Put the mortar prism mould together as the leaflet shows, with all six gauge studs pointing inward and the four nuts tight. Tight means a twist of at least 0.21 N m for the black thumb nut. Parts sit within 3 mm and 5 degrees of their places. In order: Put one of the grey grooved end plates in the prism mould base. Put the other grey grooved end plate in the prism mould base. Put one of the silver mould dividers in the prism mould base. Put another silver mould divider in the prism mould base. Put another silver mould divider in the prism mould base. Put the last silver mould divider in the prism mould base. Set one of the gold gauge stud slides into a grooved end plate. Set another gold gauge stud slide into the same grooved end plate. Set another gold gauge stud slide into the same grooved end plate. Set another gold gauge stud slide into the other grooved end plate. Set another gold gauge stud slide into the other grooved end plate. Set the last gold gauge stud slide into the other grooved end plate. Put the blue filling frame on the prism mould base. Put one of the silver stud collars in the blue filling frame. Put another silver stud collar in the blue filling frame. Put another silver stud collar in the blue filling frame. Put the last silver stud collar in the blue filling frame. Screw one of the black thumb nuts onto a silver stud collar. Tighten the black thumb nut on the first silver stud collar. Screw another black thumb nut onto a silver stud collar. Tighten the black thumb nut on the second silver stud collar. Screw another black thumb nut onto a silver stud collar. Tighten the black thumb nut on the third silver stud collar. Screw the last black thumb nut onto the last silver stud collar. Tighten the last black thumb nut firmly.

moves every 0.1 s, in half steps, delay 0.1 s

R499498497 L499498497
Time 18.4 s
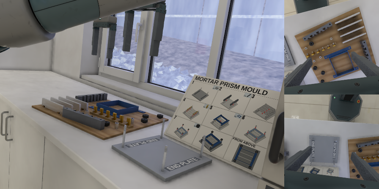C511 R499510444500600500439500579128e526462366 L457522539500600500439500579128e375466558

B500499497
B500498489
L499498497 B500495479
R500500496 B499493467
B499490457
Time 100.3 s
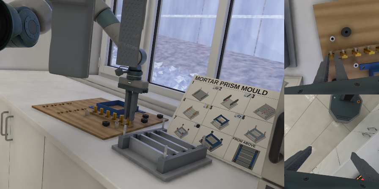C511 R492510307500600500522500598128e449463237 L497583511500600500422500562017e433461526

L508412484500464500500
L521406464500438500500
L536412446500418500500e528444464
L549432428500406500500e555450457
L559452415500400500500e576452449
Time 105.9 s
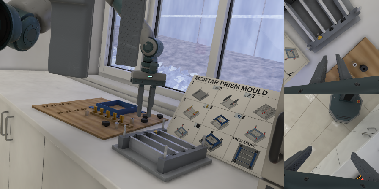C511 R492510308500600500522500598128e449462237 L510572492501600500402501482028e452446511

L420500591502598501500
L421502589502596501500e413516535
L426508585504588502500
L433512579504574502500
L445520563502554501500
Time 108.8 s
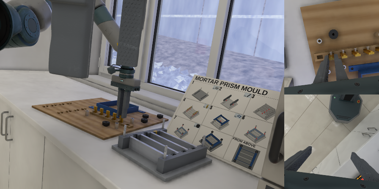C511 R492510307500600500522500598128e449463237 L489583517500600500421500562017e428456525

L508408473500466500500
L523402445500440500500e507436461
L539410417500420500500e536432451
L551434389498406499500e569436442
L558456375498398499500e590440434
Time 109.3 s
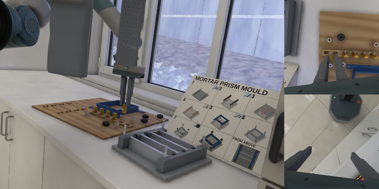C511 R492510307500600500522500598128e449463237 L492567511500600501408500539017e427445519

L562474366498396499500e609446422
L563486364498396499500e620446408
L564496362496396498500e626452395
L563504364496400498500e617472409
L556518378497416497500e604502438
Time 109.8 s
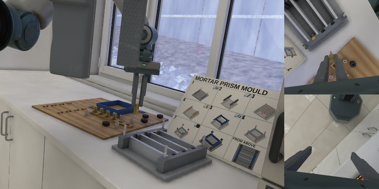C511 R492510307500600500522500598128e449462237 L505561486499600501405500470017e448433502

L547530398497438497500e585528469
L530538435497464497500e562544500
L515540467e537550519
L503528488498494499500e520540524
hold
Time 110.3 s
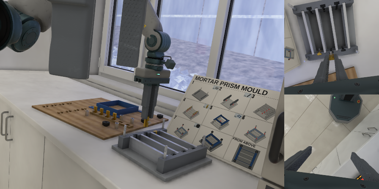C511 R492510307500600500522500598128e449462237 L514567467500600500425500434017e464436494

hold
hold
hold
L500500500
L500504500501498498500e506514507
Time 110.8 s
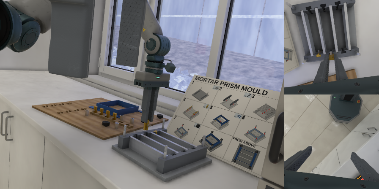C511 R492510307500600500522500598128e449462237 L514569467500600500426500433017e465438497

L500508500e507520514
L500512500e507526519
L498512499e509524515
L498514499e509520509
L498512499e512514503
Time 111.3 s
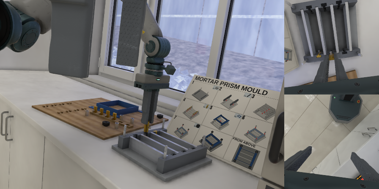C511 R492510307500600500522500598128e449462237 L514571467500600500426500433017e465441499

L498512499e511510501
L498512499e514510498
L498512499e513508495
L498512499
L498512499
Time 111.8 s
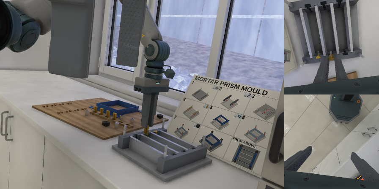C511 R492510307500600500522500598128e449462237 L514574467501600500426500433017e467443499

L498512499
L498512499
L498512499
L498512499
L498512499
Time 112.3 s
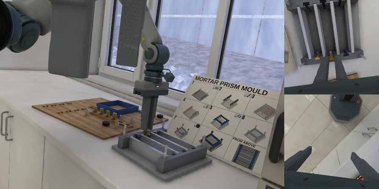C511 R492510307500600500522500598128e449462237 L514577467500600500426500433017e469445499

L498512499
L498510499
hold
hold
hold
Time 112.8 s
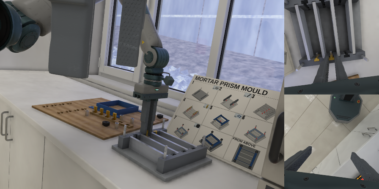C511 R492510307500600500522500598128e449462237 L514580467500600500426500433017e470446499

hold
L498498499500500500510
L498498499500500500507
hold
L496498498
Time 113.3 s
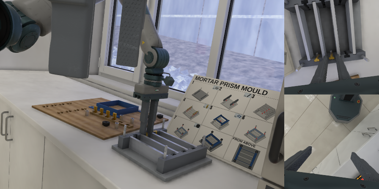C511 R492510307500600500522500598128e449462237 L515580467500600500426500433024e471446499

L496490500
L494476504500502500500
L484462519500512500500
L470456546500528500500
L452458575500550500500
L438468601500572500500e385516581
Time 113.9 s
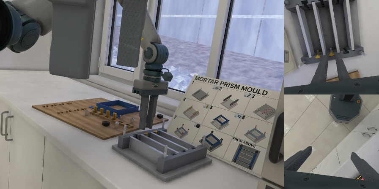C511 R492510307500600500522500598128e449462237 L513576469500600500423500437024e465445502

L427480616502588501504
L422490625502596501500
L420494626502598501500
L421498629502600501500e388510541
L419500628504600502500
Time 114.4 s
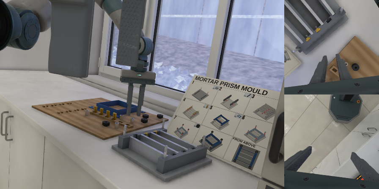C511 R492510308500600500522500598128e449463237 L500572492501600499401501488028e439449518

L421502629504598500500
L424506621504588500500
L433512608504574502500
L447520586504554502500
L465524557
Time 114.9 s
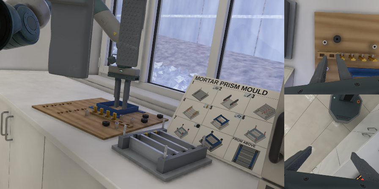C511 R492510307500600500522500598128e449463237 L485573516501600499413501550028e419450523

L479522530502516501500
L490514513
hold
hold
hold
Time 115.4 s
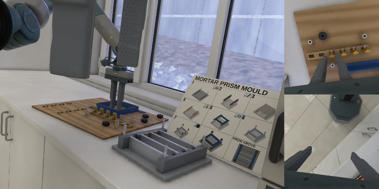C511 R492510307500600500522500598128e449463237 L481577523500600500421501562028e417453524

hold
L498512499
L497526501
L497536501
L497532501
L496520498
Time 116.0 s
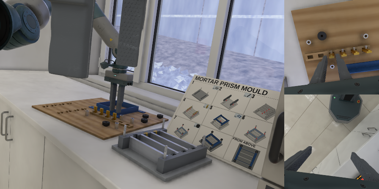C511 R492510307500600500522500598128e449463237 L481580524500600500421500562028e418455525

hold
hold
L496498498500500500472
hold
hold
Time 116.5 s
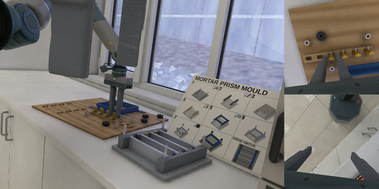C511 R492510307500600500522500598128e449463237 L481583524500600500421500562028e419456526

L498498499
hold
hold
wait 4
L498482499
L499464497500498500500
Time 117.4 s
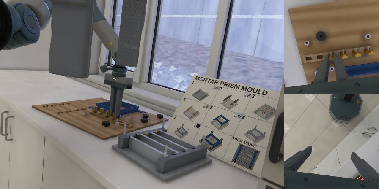C511 R492510307500600500522500598128e449463237 L481583524500600500421500562017e419456526

L502436492500490500500
L504416478500476500500
L516406446500454500500
L530410412500434500500e521434459
L542430381500420500500e554436455
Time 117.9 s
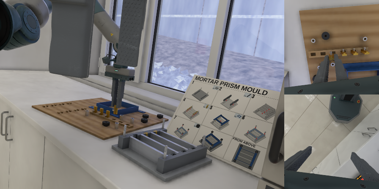C511 R492510307500600500522500598128e449463237 L482572521500600500415500553017e416449522

L549450362500412500500e579440448
L552470350498410499500e597446443
L554482346496408498500e612450435
L552490345497408497500
L552496345497408497500
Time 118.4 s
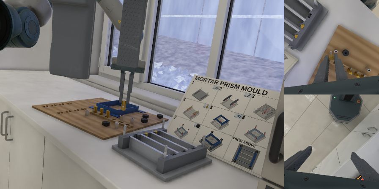C511 R492510307500600500522500598128e449463237 L492562495500600501400500497017e431436511

L552502345499410497500e626474419
L551510352496416498500e614502438
L543522374496434498500e598530470
L532534402496454498500e582548494
L517538440496474498500e560554512
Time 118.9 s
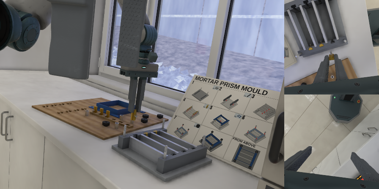C511 R492510307500600500522500598128e449462237 L502563466500600502419501442017e455431496

L507536470e540550518
L502524490e521534516
Le512520508
L499502497
hold
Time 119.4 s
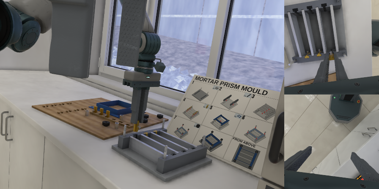C511 R492510307500600500522500598128e449462237 L505569459500600500426500433017e463439498

hold
hold
L498502499
L498506499501500498500
L498510499
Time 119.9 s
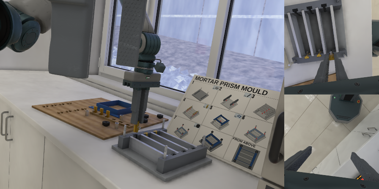C511 R492510307500600500522500598128e449462237 L505570458500600500426500433017e463439498

L498510499
L498512499
L498512499
L498512499
L498512499
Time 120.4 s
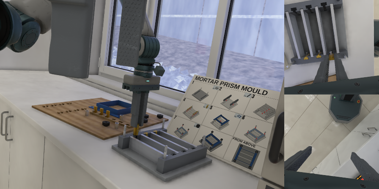C511 R492510307500600500522500598128e449462237 L505572459501600501426501433017e465440497

L498512499
L498512499
L498512499
L498512499
L498514499
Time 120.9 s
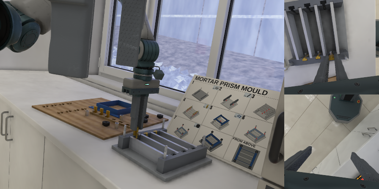C511 R492510307500600500522500598128e449462237 L505575459501600501426501433017e467441497

L498514499
L498512499
L498512499
L498512499
L498512499
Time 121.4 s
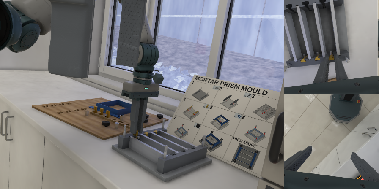C511 R492510307500600500522500598128e449462237 L505578459501600500426501433017e469443497

L498510499
hold
hold
hold
hold
L498498499500500500510
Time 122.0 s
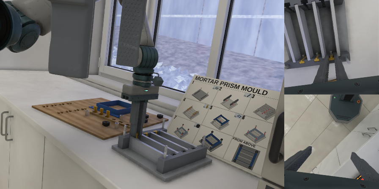C511 R492510307500600500522500598128e449462237 L505580459501600500426501433017e471444496

L498498499500500500507
hold
hold
L497490501
L496476505500498500500
L487462523500486500500
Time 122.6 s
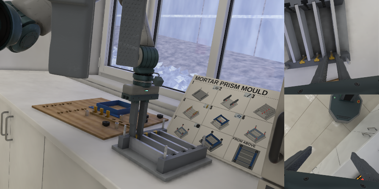C511 R492510307500600500522500598128e449462237 L505580459501600500426501433024e471444497

L473456549500470500500
L458462582500446500500
L446470607500426500500e406474542
L440480624500410500504e404474535
L439486633502402501500e409472524
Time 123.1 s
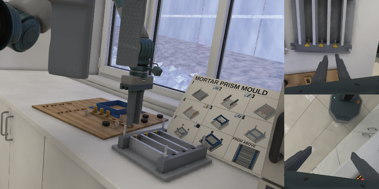C511 R492510307500600500522500598128e449462237 L500573469501600500444500417024e457440504

L437492636502398501500e416474519
L436494638502398501500e423478513
L435496640502398501500e431480510
L435498640502398501500
L436500638502398501500
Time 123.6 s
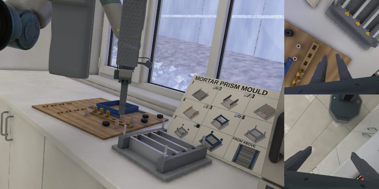C511 R492510307500600500522500598128e449463237 L488572496501600499509499400028e439436509

L435502635502400501500
L440506629502408501500
L444510615502424501500
L456516590502444501500
L470522561502466501500
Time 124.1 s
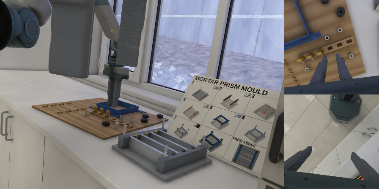C511 R492510307500600500522500598128e449463237 L476573522501600499568499427028e427436512

L482522534
hold
L496506505
hold
hold
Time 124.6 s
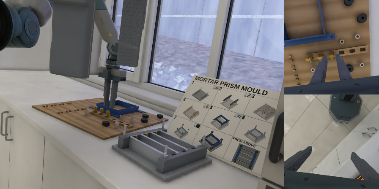C511 R492510307500600500522500598128e449463237 L473577530500600500579500438028e427439514

hold
L496512498
L496526498
L496536498
L498532499503500499500
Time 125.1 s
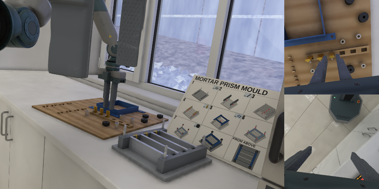C511 R492510307500600500522500598128e449463237 L472579530500600500578500438028e428440515

L498520499
L498508499
hold
L496498498500500500472
hold
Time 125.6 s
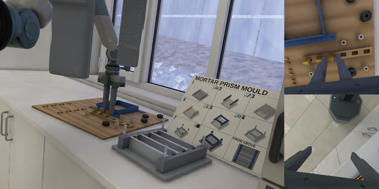C511 R492510307500600500522500598128e449463237 L473583530500600501578500438028e432442515

hold
hold
L498498499
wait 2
L498482499
L499462497500502500500
L507432490500510500500
L519412473500522500500
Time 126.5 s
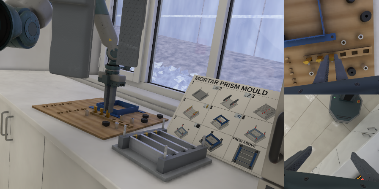C511 R492510308500600500522500598128e449463237 L473582530500600501578500438017e431441515

L546408444500538500500
L572418416500554500500
L593440393500564500500
L604460381500570500500
L611474375500572500500
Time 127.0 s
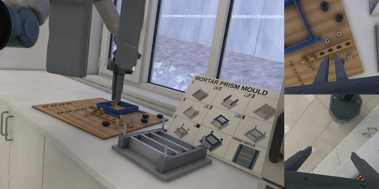C511 R492510307500600500522500598128e449463237 L483566519500600501559501420017e428433509

L612480373498572499500
L612486371498572499500
L612488371498572499500
L612492371498570499500
L613494370498570499500
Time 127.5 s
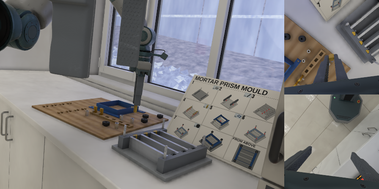C511 R492510307500600500522500598128e449462237 L505562495499600502513502401017e445436506

L613496370496572498500
L615498370496572498500
L614500372496572498500
L612502371499570497500
L612504371499570497500
